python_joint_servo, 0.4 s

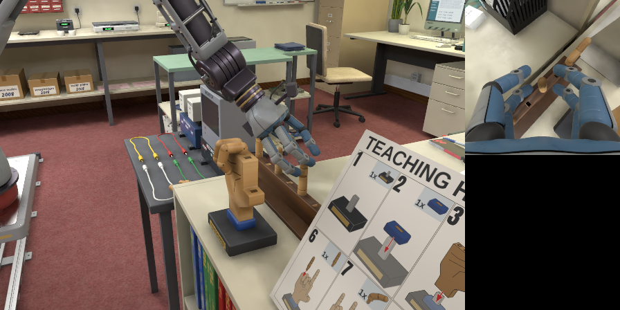R joints 8 34 114 76 -26 43, 920 -195 136, 51 -50 -71, -70 -71 0, 34, tips 18 -25 147, 18 25 147, -18 25 147, -18 -25 147. Torso joints 375. Camera 529 -791 460, 34 85 -41, 93 -37 -1
arm.servo_j([0.140, 0.589, 1.990, 1.327, -0.449, 0.748])
arm.gripper.move(0.034)
arm.move_thumb(0.018, -0.025, 0.147)
arm.move_index(0.018, 0.025, 0.147)
arm.move_middle(-0.018, 0.025, 0.147)
arm.move_ring(-0.018, -0.025, 0.147)
torso.move(0.375)

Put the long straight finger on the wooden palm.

arm.servo_j([0.147, 0.640, 1.969, 1.269, -0.458, 0.814])
arm.gripper.move(0.026)
arm.move_thumb(0.018, -0.020, 0.145)
arm.move_index(0.018, 0.019, 0.146)
arm.move_middle(-0.018, 0.019, 0.146)
arm.move_ring(-0.018, -0.020, 0.146)
